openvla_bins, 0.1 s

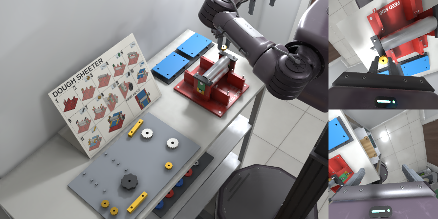R 432 -454 1647, 1 63 77, 86 -40 32, 110. L 251 -269 1571, 0 63 77, -94 27 -22, 25. Base. Camera 1206, 0 -63 -77

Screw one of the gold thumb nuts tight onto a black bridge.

128 128 128 128 128 128 255 128 129 129 128 128 128 0 128 128 128
